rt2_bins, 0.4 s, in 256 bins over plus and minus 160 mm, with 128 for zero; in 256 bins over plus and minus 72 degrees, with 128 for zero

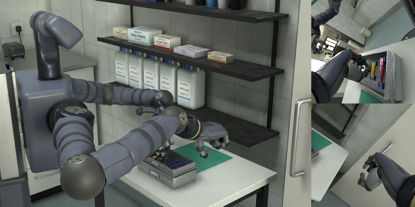R 448 -350 1022, 33 9 -94, 91 24 34, 6, tips 18 32 106, 18 62 108, 7 43 74, -10 40 66, -21 39 59. L 425 -23 872, 9 -31 -95, 62 76 -19, 13, tips 15 -31 124, 25 -59 126, 6 -59 125, -10 -43 56, -22 -42 51. Camera -145 -1388 1589, 35 88 -33, 93 -37 -2

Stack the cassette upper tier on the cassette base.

0 128 128 128 128 128 128 239 128 128 128 128 128 128 128 128 128 128 128 128 128 128 128 128 128 132 128 128 129 255 128 128 128 128 128 128 128 128 128 128 128 128 128 128 128
